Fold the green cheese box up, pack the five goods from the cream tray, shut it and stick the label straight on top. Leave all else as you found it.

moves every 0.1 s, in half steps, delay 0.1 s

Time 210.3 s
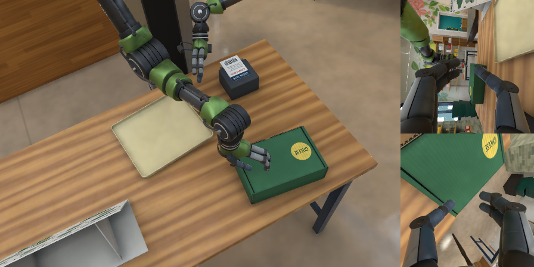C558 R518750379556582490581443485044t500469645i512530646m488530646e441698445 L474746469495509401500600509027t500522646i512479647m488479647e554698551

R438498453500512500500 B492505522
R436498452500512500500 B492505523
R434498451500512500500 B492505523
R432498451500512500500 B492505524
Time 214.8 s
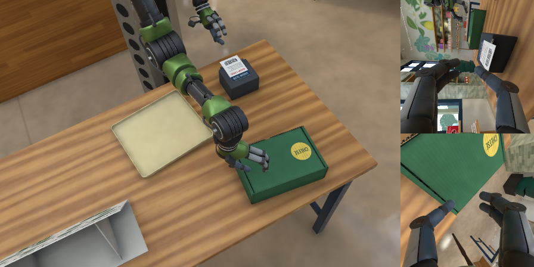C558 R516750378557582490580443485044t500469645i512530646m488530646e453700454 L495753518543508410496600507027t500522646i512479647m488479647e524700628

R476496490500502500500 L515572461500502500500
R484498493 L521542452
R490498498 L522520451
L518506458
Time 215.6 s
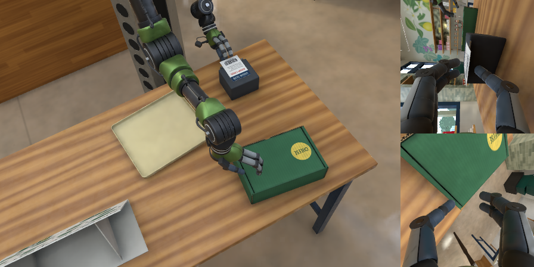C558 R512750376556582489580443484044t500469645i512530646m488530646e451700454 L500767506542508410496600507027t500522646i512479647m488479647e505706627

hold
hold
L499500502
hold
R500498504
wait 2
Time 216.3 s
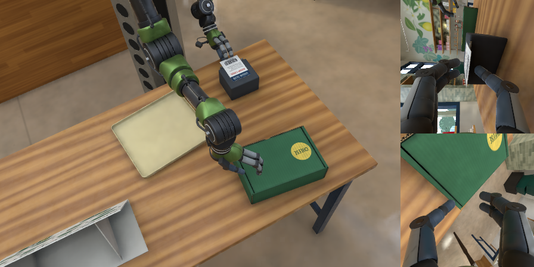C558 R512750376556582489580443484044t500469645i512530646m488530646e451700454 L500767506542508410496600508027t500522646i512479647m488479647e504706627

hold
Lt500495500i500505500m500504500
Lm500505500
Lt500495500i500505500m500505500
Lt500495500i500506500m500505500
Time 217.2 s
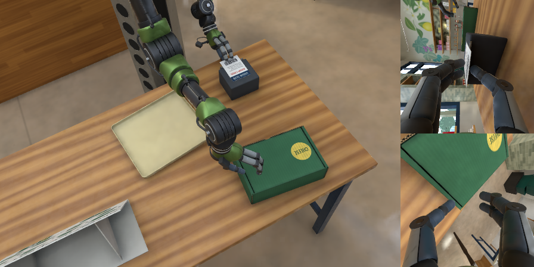C558 R512750376556582489580443484044t500469645i512530646m488530646e451700454 L500767506542508410496600508009t500513646i512488647m488487647e504706627

Lt500495500i500506500m500505500
Lt500495500m500506500
Lt500498499i500503499m500502499
Lt500494497i500506497m500504498
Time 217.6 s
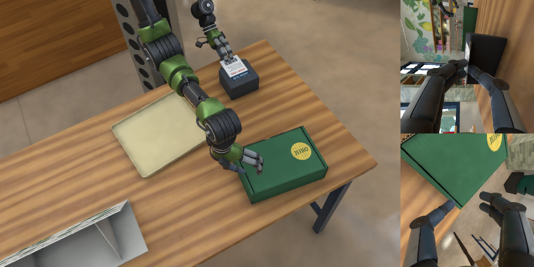C558 R512750376556582489580443484044t500469645i512530646m488530646e451700454 L500767506542508410496600508000t500508646i512493648m488492647e504706627

Lt500490494i500509495m500506496
Lt500489495m500507497
Lt500489495i500509496m500507497
hold
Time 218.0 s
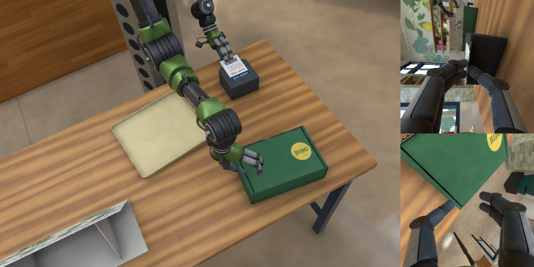C558 R512750376556582489580443484044t500469645i512530646m488530646e451700454 L500767506542508410496600507000t500507645i512494647m488493646e504706627

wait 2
L498498504t500491496i500510496m500508497
L498494504
L499490502
L499484502502500501500
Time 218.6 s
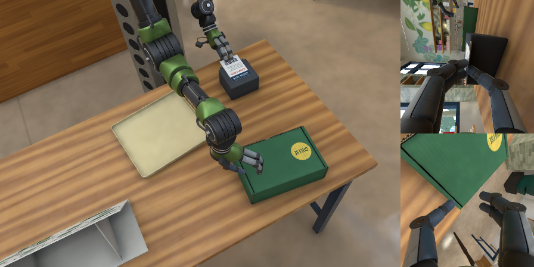C558 R512750376556582489580443484044t500469645i512530646m488530646e451700454 L500767506542508410496600507000t500507645i512494647m488494646e504706627

L499476502504500502500
L499472502
L500466500504500502500
L501454498504500502500
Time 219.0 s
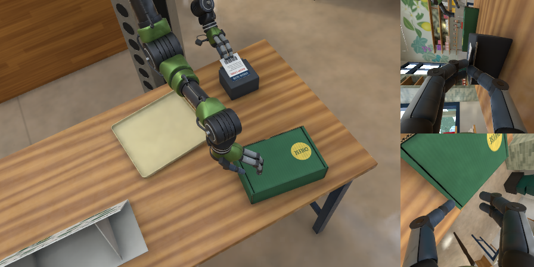C558 R512750376556582489580443484044t500469645i512530646m488530646e451700454 L500764505542510410495599509000t500507645i512494647m488494646e504705628

L502438490505500502500
L507432468
L515434441504502500500
L525446402504502500500
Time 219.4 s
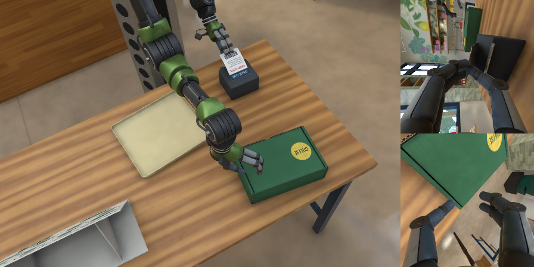C558 R512750376556582489580443484044t500469645i512530646m488530646e451700454 L501755504542513410494599512000t500507645i512494647m488494646e503705630

L534458371504504500500
L539470351504504500500
L542476344504504500500
L542478339504504500500
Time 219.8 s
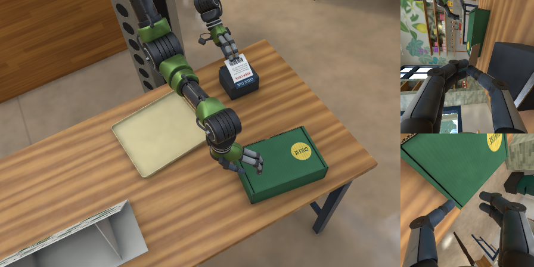C558 R512750376556582489580443484044t500469645i512530646m488530646e451700454 L506748485540516410495599515000t500507645i512494647m488494646e493711618

L544482340504504500500
L541484341504504502500
L543486342505504502500
L543486342505504502500
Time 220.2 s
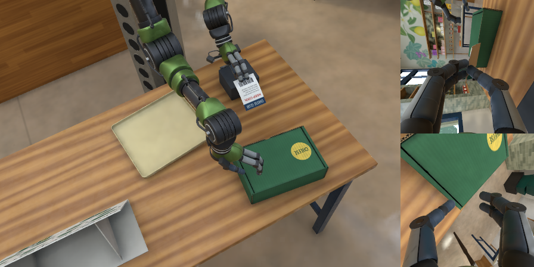C558 R512750376556582489580443484044t500469645i512530646m488530646e451700454 L513745458538518409495598517000t500507645i512494647m488494646e490715592

L543488342507506503500
L543492342507506505500
L543496342508506506500
L542502344508506506500
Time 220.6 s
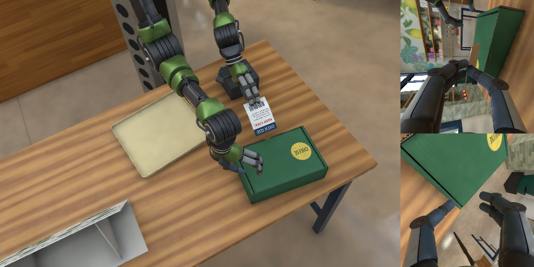C558 R512750376556582489580443484044t500469645i512530646m488530646e451700454 L520744431535521409494598520000t500507645i512494647m488494646e492712565

L539506351508504506500
L533508375507504503500
L523506407505502502500
L514504447504502502500
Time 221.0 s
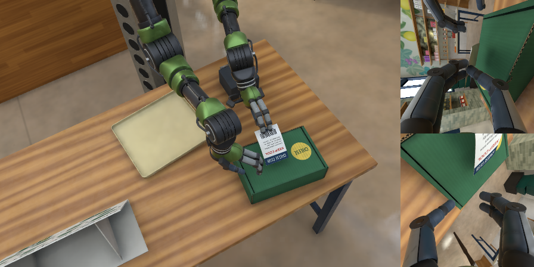C558 R512750376556582489580443484044t500469645i512530646m488530646e451700454 L527745405532525409492597524000t500507645i512494647m488494646e497700537

hold
hold
hold
hold
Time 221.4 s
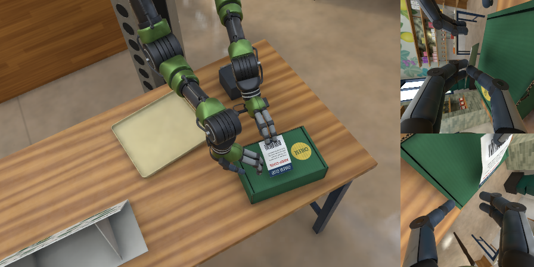C558 R512750376556582489580443484044t500469645i512530646m488530646e451700454 L529746398531527409492596526000t500507645i512494647m488494646e499693528

hold
hold
hold
L499498506
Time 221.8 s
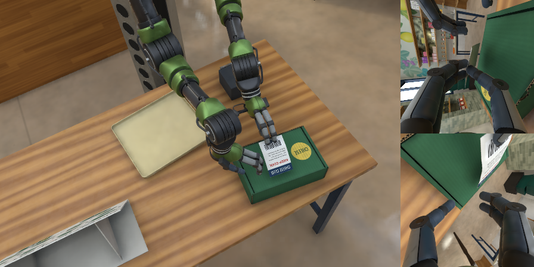C558 R512750376556582489580443484044t500469645i512530646m488530646e451700454 L529746398531527409491596526000t500507645i512494647m488494646e499693528

hold
hold
hold
hold
L499506506505500502500
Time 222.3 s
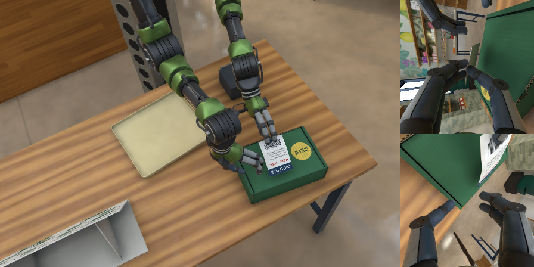C558 R512750376556582489580443484044t500469645i512530646m488530646e451700454 L529746399531527409491596526000t500507645i512494647m488494646e499693528

L499518508509500504500
L496532514515500506500
L495542515519500506500
L495542517521500507500
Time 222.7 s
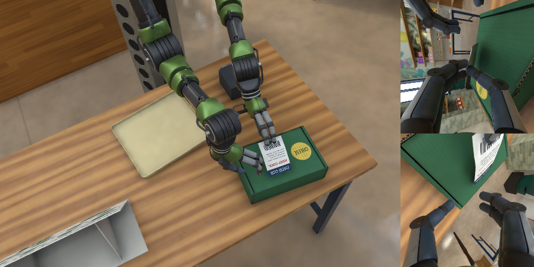C558 R512750376556582489580443484044t500469645i512530646m488530646e451700454 L528750400530533411489594531000t500507645i512494647m488494646e500692527

L495538515519500506500
L496530514
L497518512507500503500
L498510510
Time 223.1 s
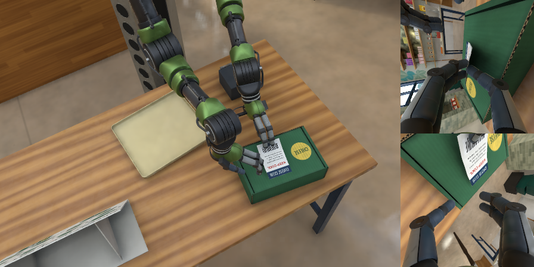C558 R512750376556582489580443484044t500469645i512530646m488530646e451700454 L528757402529542414486591540000t500507645i512494647m488494646e500689524

hold
hold
hold
R522498505
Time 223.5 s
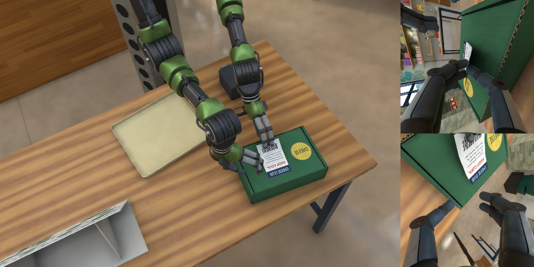C558 R512750376556582489580443484044t500469645i512530646m488530646e451700454 L528758402529544415486590541000t500507645i512494647m488494646e500689524

R548498510
R585498515
R611498520
R619502522
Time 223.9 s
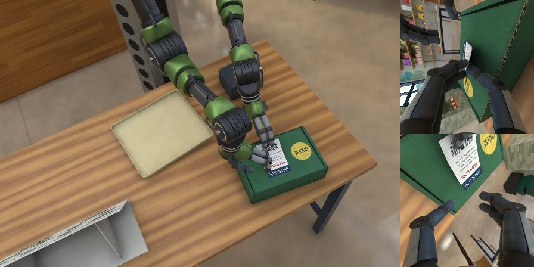C558 R521750377556582489580443484044t500469645i512530646m488530646e454698453 L528758402529544415486590541000t500507645i512494647m488494646e500689524

R612508523
R582522518 L498498504
R553532514
R525536509
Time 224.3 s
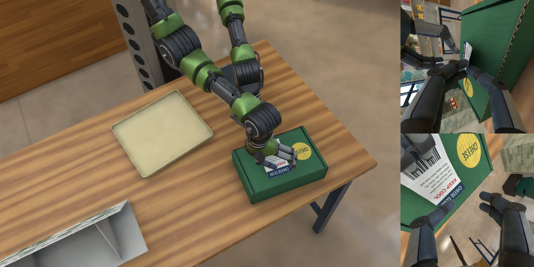C558 R538753380556582489580443484044t500469645i512530646m488530646e465692450 L528758402529544415486590541000t500507645i512494647m488494646e500689524

R510532507
R503524503 L499498502
R500518504
R495510511 L502500501
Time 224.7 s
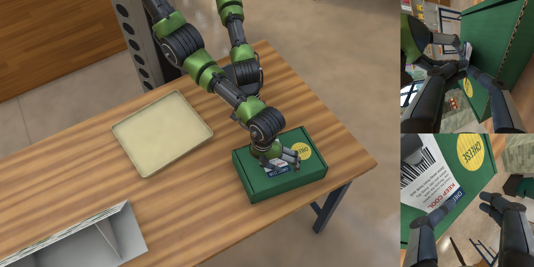C558 R540758381556582489580443484043t500470645i512530646m488530646e467690449 L528758402529544415486590541000t500507645i512494647m488494646e500689524

R494508519 L502500501
R492506527t500496501 L503500499
R492504529
R491504525t500493502
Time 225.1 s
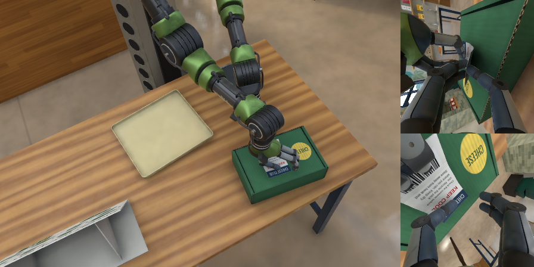C558 R540759383556582489580443484040t500473644i512530646m488530646e466691451 L528758402529544415486590541000t500507645i512494647m488494646e501688523

hold
Rt500492502
Rt500491502
Rt500490501
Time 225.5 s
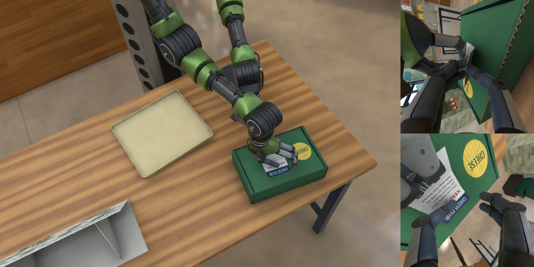C558 R539759385556582488580442484041t500472645i512530646m488530646e465694453 L528758402529544415486590541000t500507645i512494647m488494646e501688522

hold
Rt500489501 Lt500496498i500505498m500504498
R497506507t500489502 Lt500501500i500501500m500501500
R495508511t500489502 Lt500502500i500498500m500498500
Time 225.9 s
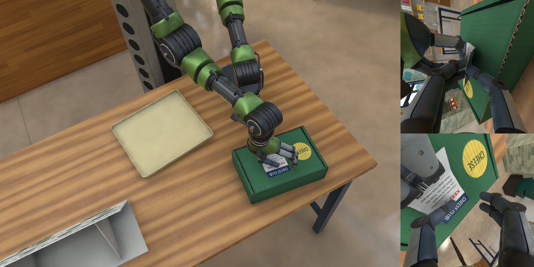C558 R539759385557582488580442484042t500471645i512530646m488530646e465694453 L528758402529544415486590541000t500507645i512494647m488493646e501688522

R494508513t500488502 Lt500503500i500497500m500497500
R493508516 L499498502t500503500i500496500m500496500
R491508520 Lt500508500i500491500m500492500
R490508524t500487501 Lt500511500i500491500m500492500
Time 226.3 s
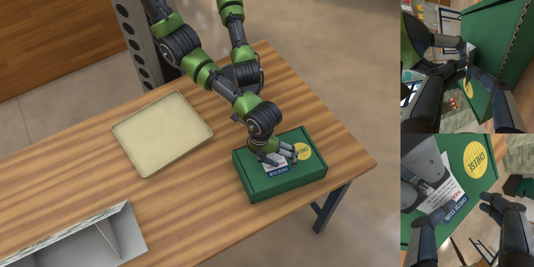C558 R539759386557582488580442484042t500471645i512530646m488530646e465694454 L528758402529544415486590541003t500511645i512491647m488490647e501687522

R489508526 Lt500510500
R491508526t500487501 Lt500507500
R491510525t500487501 Lt500505501
R493510521t500487502
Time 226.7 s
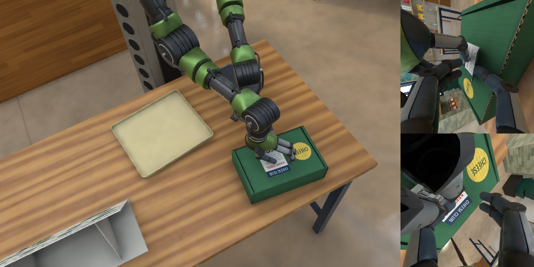C558 R538758388556582488580442484043t500469645i512530646m488530646e463697456 L528758402529543415486590541021t500521645i512483647m488483647e501687522

Rt500487502 Lt500502501
Lt500501501
Lt500500501
hold
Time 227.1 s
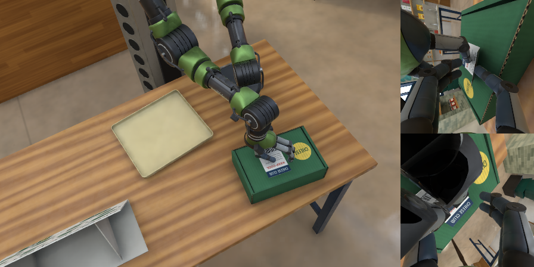C558 R537758389556582488580442485044t500469645i512530646m488530646e462698458 L528758402529544415486590541022t500522646i512483647m488483647e501687522

L501498503500500500500t500499500
hold
hold
Rt500486501 Lt500499500
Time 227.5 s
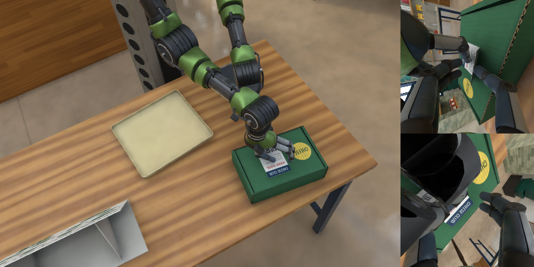C558 R537758389556582488580442485044t500469645i512530646m488530646e462698458 L528758402529544415486590542021t500520646i512483647m488483647e501687522

hold
hold
Lt500499500
Rt500486502 L501496503
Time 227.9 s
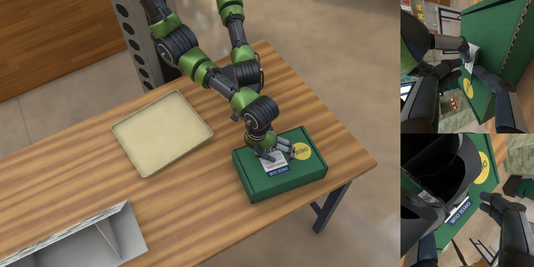C558 R537758389556582488580442485044t500469645i512530646m488530646e462698458 L528758402529544415486590541020t500520646i512483647m488483647e501687522

Lt500499499
Rt500485502
L501498503
Lt500498499
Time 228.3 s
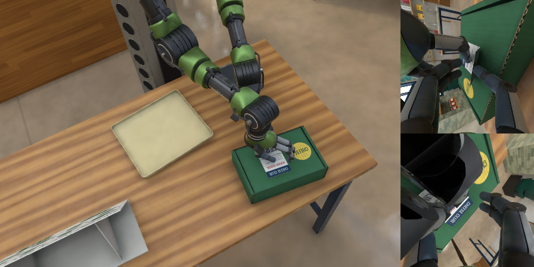C558 R537758389556582488580442485044t500469646i512530646m488530646e462698458 L528758402529544415486590541020t500520646i512483647m488483647e501687522

hold
L499496506
Rt500485501 L498494510t500498500
L496492514
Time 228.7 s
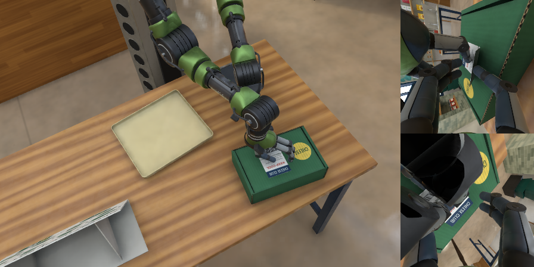C558 R537758389556582488580442485044t500469646i512530646m488530646e462698458 L528758402529544415486590541020t500520645i512483647m488483647e501687522

L495490515
L496490518t500496499
R500498500500500500500 L500500500t500495498
Lt500493498
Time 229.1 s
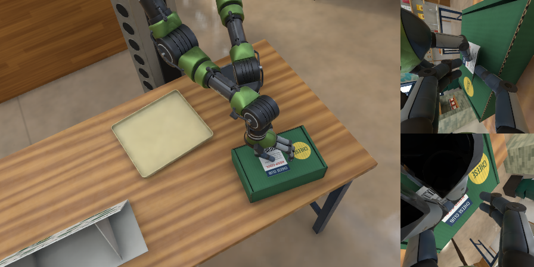C558 R537758390556582489581443484045t500468646i512530646m488530646e462698458 L528757404529544415486590541023t500522647i512483647m488483647e500690525

Rt500487501 Lt500494498
R497504501t500490500 L499500502
Rt500492500
Rt500493500
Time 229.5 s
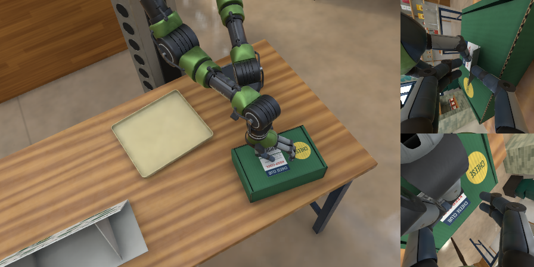C558 R538757390556582489581443484050t500463646i512530646m488530646e463697457 L528758403529544415486590541017t500516645i512483647m488483647e501689523

R496506505t500495501 Lt500500499
R493506510500502500500t500495501 L497496501
R492506514500504500500t500496501 Lt500501500
R493506516t500496501
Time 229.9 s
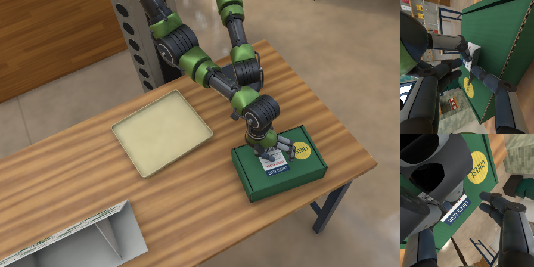C558 R538758390556582488580443484048t500465646i512530646m488530646e462698458 L528758402529544415486590541017t500517644i512483647m488483647e501689523

R492506518t500496501
R493504516t500496501 Lt500501501
R494504515t500497500
L500498504
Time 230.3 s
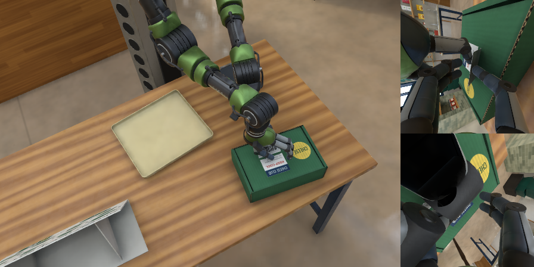C558 R537758392556582487580443483046t500467646i512530646m488530646e461699460 L527757402529544415486590541018t500518645i512483647m488483647e500689523

hold
Rt500497500
Rt500497501
hold
Rt500497501
hold
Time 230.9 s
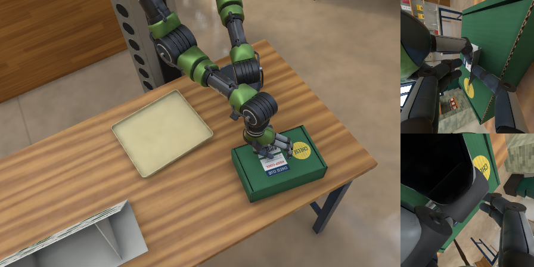C558 R536758392556582487580443483046t500467646i512530646m488530646e461700460 L528757402529544415486590541019t500518646i512483647m488483647e500689524

Rt500497500
Rt500498500 L499496506
L498494510
L496494514
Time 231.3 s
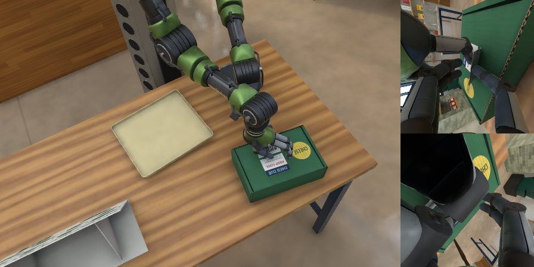C558 R536758392556582488580443483045t500468646i512530646m488530646e461700460 L528757402529544415486590541019t500518646i512483647m488483647e500689524

L495492515
L495492515
L497490516
L500492515
